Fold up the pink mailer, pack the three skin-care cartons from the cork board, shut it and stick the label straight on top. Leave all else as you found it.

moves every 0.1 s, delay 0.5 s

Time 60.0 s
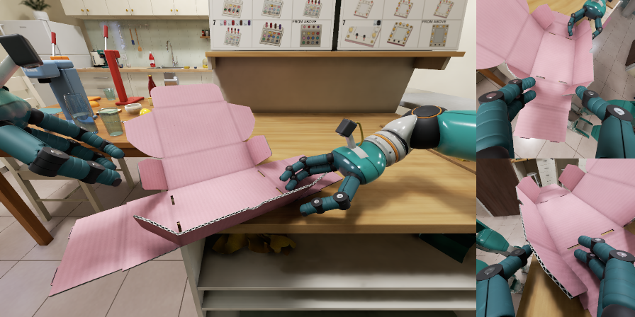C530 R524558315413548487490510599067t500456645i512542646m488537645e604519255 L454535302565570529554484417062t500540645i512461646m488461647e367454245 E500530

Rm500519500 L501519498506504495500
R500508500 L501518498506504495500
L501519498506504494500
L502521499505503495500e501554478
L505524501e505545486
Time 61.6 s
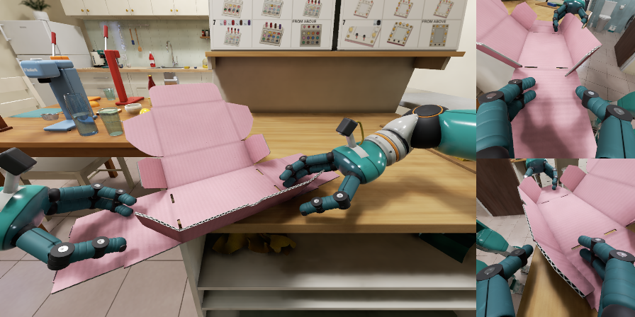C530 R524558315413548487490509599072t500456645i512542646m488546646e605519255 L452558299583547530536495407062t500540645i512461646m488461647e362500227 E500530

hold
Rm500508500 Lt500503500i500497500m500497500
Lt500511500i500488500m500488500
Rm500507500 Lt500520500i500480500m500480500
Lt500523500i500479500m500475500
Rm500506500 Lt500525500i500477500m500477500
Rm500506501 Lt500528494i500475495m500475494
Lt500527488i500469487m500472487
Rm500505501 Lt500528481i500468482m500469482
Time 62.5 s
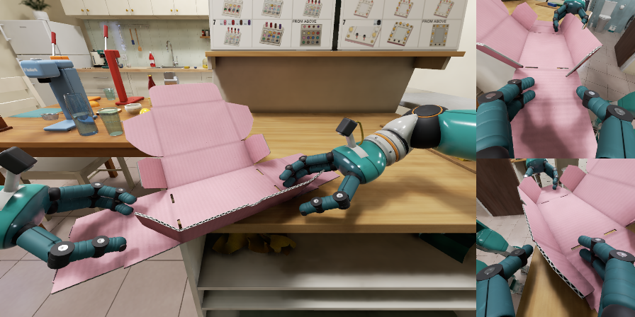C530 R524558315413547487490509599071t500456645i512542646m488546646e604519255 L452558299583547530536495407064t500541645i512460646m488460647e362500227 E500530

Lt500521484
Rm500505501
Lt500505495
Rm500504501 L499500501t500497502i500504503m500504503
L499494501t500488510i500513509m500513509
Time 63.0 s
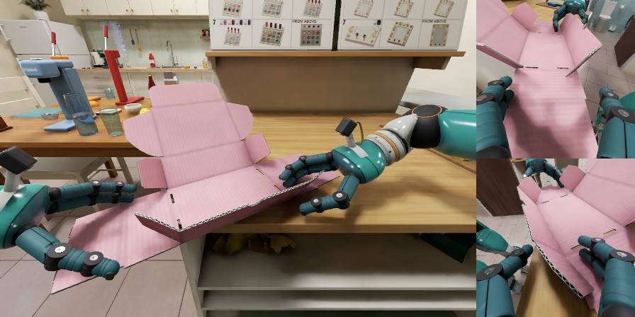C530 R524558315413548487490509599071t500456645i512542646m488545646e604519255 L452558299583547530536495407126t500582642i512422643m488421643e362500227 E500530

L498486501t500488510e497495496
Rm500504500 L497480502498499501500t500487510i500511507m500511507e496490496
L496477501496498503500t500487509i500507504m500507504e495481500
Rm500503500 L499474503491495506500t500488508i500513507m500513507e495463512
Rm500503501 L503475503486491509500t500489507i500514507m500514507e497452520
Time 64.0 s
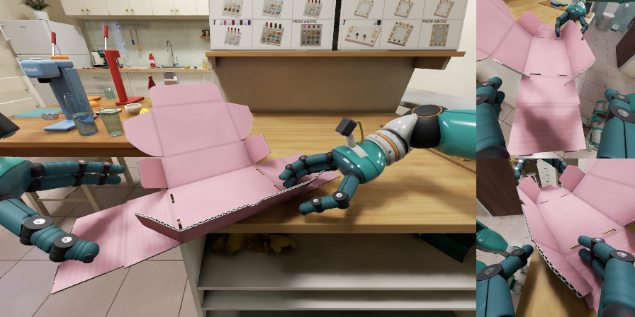C530 R524558315413548488491509599071t500456645i512542646m488545646e604519255 L450548299581551530539492408126t500585640i512414639m488414639e360490228 E500530

L519485512488485511500t500495500i500511500m500512500
Rm500501500 L521488512489484511500t500490500i500504500m500504500
L522492513489483511500t500489500i500505500m500505500
L523496514490483511500t500490500m500503500
Rm500501501 L524499514492482511500t500498500i500501500m500501500
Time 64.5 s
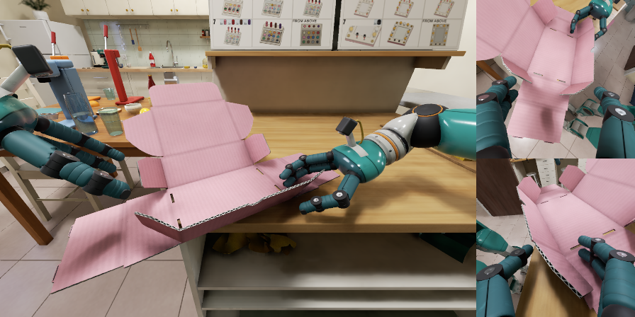C530 R524557315413548488491508599071t500456645i512542646m488544647e605518255 L455536302562574528561478424119t500570645i512434647m488434647e363473241 E500530

L524503513493482512500t500495501i500508500m500508500
Rm500500501 L523505513493482512500t500499500i500501500m500501500e546497537
L523506513494482512500t500496500
L523506514496482512500t500490500i500505501m500505501
L522509513497484510500t500498499i500498500m500498500
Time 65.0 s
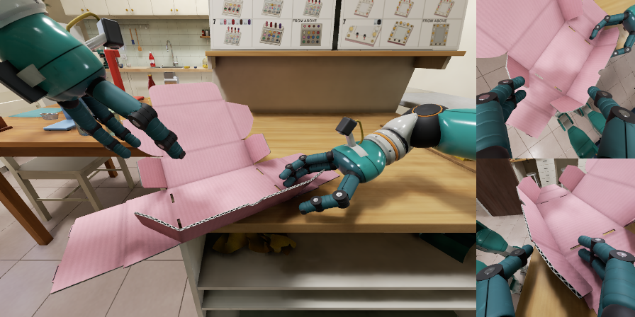C530 R524557315413548488491508599070t500456645i512542646m488544646e605518255 L466530308537589526584480450096t500559646i512446647m488446647e377474262 E500530

L520511512498488508500
L517515510499492505500
L513519509t500502500
L508523507
Rm500499500 L504525504
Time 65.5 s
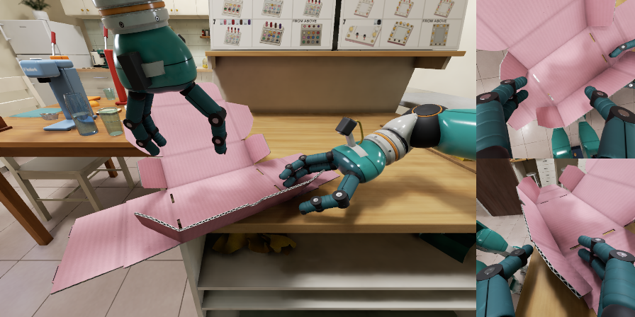C530 R524558315413548488491508599070t500456645i512542646m488544647e604518255 L478533315508597523598496483088t500554646i512449647m488449647e402474281 E500530

L502525503
L501526502
L500523502
Rm500499501 L501517501
L501513501
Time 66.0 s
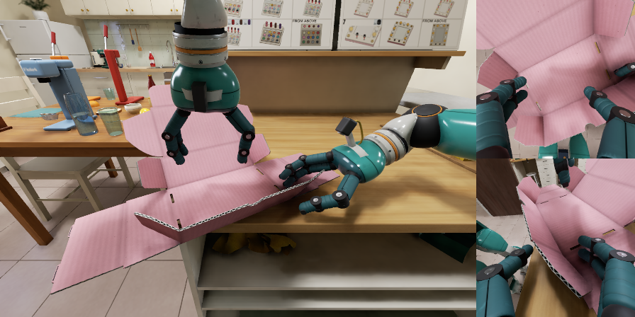C530 R524558315413548488491508599070t500456645i512542646m488544647e604518255 L486542320498598521600503496089t500554645i512447647m488447647e416478286 E500530

L500515500
L500516500
L500515501
L500511501
L499508500
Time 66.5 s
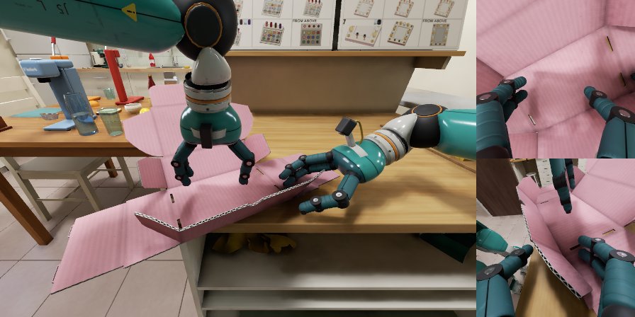C530 R524558315413548488491508599070t500456645i512542646m488544646e604518255 L486554321498598521600503496090t500554646i512447647m488447647e418485286 E500530

Rm500498500 Lt500501500
hold
Rm500497500 Lt500502500
R502502500
R502494504m500497501 L499508500
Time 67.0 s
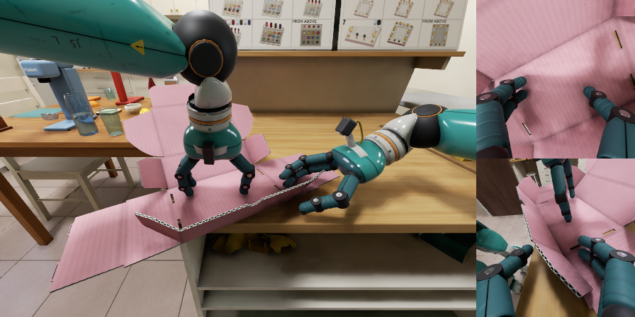C530 R524558315413548488491508599070t500456645i512542646m488544647e604519255 L487560322499598522600502496089t500553645i512447647m488447646e418488286 E500530

R503491505498500499500 L499508500500501501500
R504493504501499499500m500499500 L500508499500503501500t500502501
R506499499503498499500m500501499 L501508497500505501500m500501501
R506501496503499500500 L501508495499507501500t500503501
R507501493503501500500 L502508493499509502500
R507501491503502500500m500501500 L503509493499510502500
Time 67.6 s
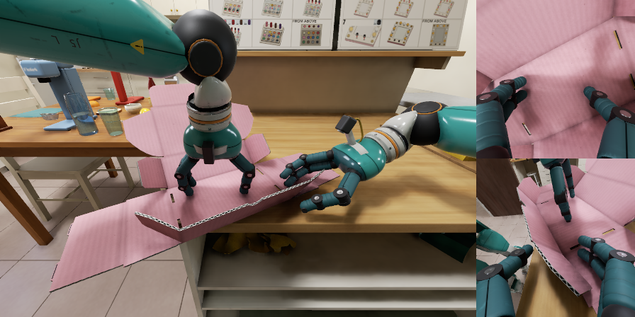C530 R525556316413548487491510599070t500456645i512542646m488542647e604518256 L487559321499598522600502495089t500553645i512447647m488447646e418488286 E500530

R507502488503502500500 L503509492499511502500m500503501
R507502488503503501500 L503509491499511502500
R507502487503503501500 L503509491499511502500m500505501
R508502486503503500500 L503509492499512502500t500499500i500501500m500502501
R507501487503503500500 L503509492499512502500t500495500i500504500m500504500
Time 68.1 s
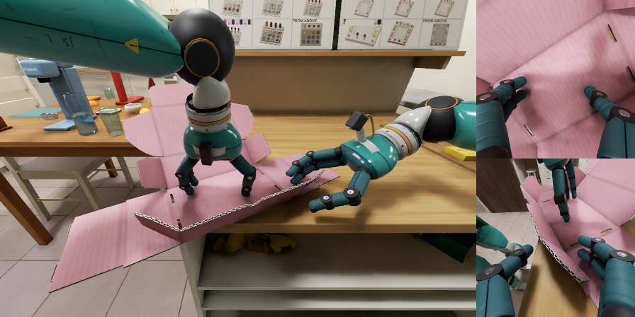C530 R528555314414550489490505599070t500456645i512542646m488543646e607517254 L488559321501597522599502485091t500554646i512447647m488445647e417488285 E500530

R507502487503503501500 L503509492499511502500t500491500i500506500m500506500
R507502488503502501500 L502509492499510502500t500488500i500508500m500510500
R507501489503501501500 L501508492500510502500t500490500i500505500m500509501
R506501491503499501500e504504487 L500508493500508502500t500495501i500501501m500507501
R506502494503498501500e498512487 L500509494499507502500t500500501i500497501m500505501
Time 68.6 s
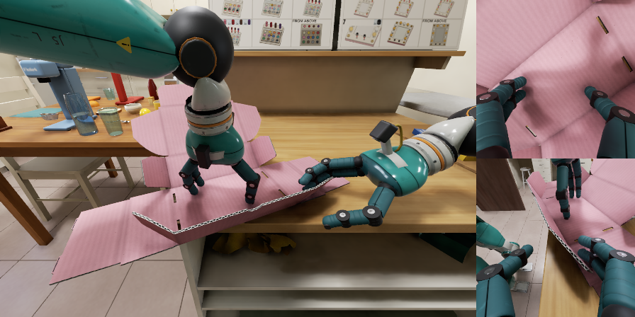C530 R531556307413550497496499600070t500456645i512542646m488543646e614517244 L490559318505597522595502468092t500554646i512447647m488444647e416487285 E500530

R505502496502499500500m500498500e495513490 L500509495499505502500t500503501i500496500m500503501
Lt500505500i500496499m500502500
Lm500501500
Lt500506500
Rm500497500 Li500498500
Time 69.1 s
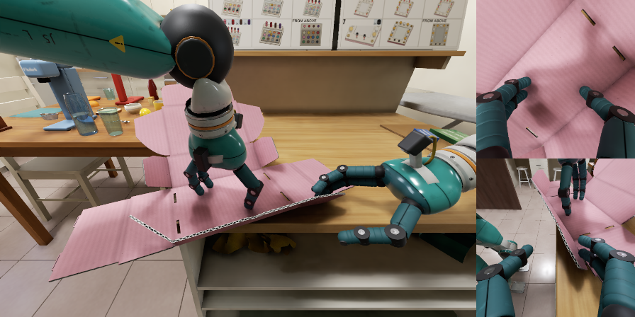C530 R535556301413549501497493600071t500456645i512542646m488544646e619518235 L492559316508597521589502454078t500546645i512454647m488447646e416487285 E500530

Lm500500501
hold
R500502499 Lt500506500
Lm500499500
hold
hold
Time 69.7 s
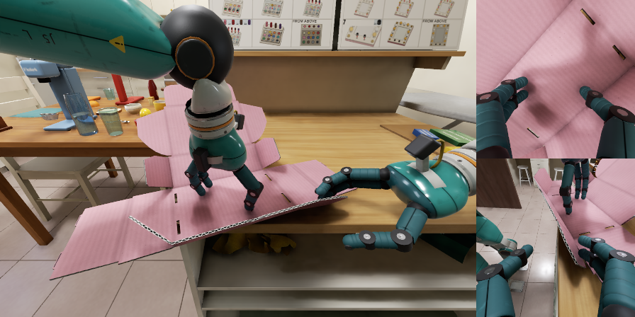C530 R536557301413549501497491600070t500456645i512542646m488544646e618521232 L492559316509597521588502452081t500547645i512449646m488448646e416487285 E500530

Li500499500
R501501506500499499500 L499509497
R501501517499497497500 L499510498
R501500527498495495500 L499510499
R502499532497495494500m500501500e480499535 Lt500506501
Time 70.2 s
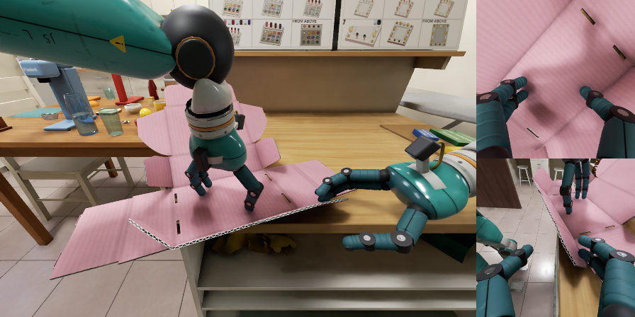C530 R536557300413549502497491600070t500456645i512542646m488543646e618521232 L492559316509597521588503452081t500547645i512448647m488448646e416486285 E500530

R503499532497495494500e473506532
R502500531498495494500e463515530
R499499529499496495500e457519526
R495498522499498498500e460516519
R493497517498500499500e469509515
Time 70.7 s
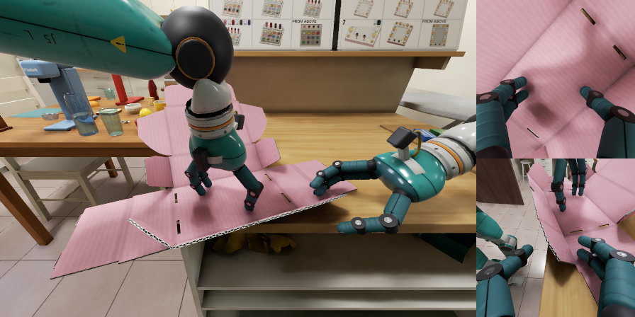C530 R537557308415553496491493599069t500456645i512542646m488541646e615520240 L492560316509598520588502452082t500548645i512448647m488449646e416487285 E500530

R494497514497500499500e480500514
R493499512496500499500
R492499512496500499500
R490499511496501499500
R489499509496501499500t500502500
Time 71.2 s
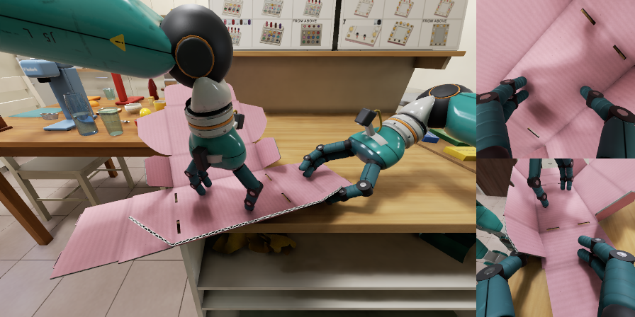C530 R536556322419558489484497599070t500455645i512542646m488542646e596527254 L492559316509598520587502452082t500548646i512448647m488449646e416487285 E500530

R488499508497500499500
R488498506t500503501
R488498504
R487498503
R487499501
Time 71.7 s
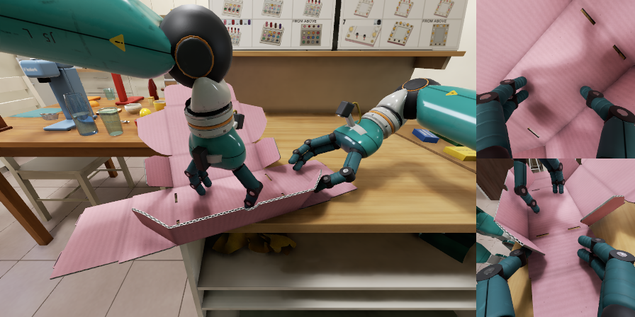C530 R532555328420558485485505599071t500455645i512542646m488542646e588524262 L492559316509598520587502451082t500548646i512448647m488449646e416486285 E500530

R487499499t500502500
R488500497
R488500495
R489501493
R490502492
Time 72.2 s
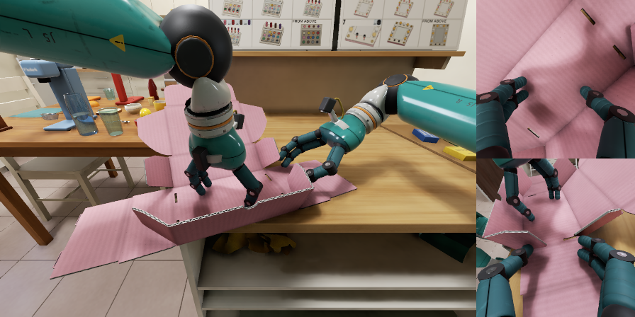C530 R525554330421559483484507599069t500456646i512542646m488542646e584523266 L492559316509598520587502451082t500548646i512448647m488449646e416486285 E500530

R492502491t500499499
R493502491
R494503492
R495504493t500498500i500500501
R498502496
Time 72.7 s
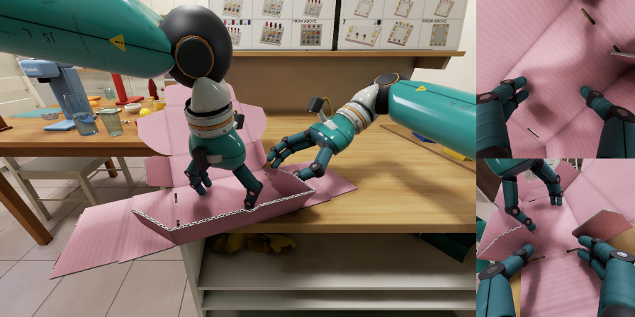C530 R519554327421559483484507599068t500458646i512543646m488542646e582525265 L492559316509598520587502451082t500548646i512448647m488449646e416486285 E500530

R503500502499501500500t500498500
R508498507t500498500
R510498510498501500500i500501500
R509498510t500498500
R509497509499501499500
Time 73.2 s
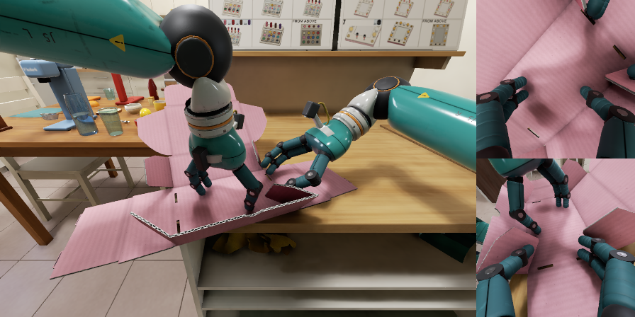C530 R516555322421559483484507599068t500457645i512543647m488542646e583528261 L492559316509598520587502451082t500548646i512448647m488449646e416486285 E500530

R509501507499501499500
R507508505t500499501
R505514503
R502514502
R501511501e495504499
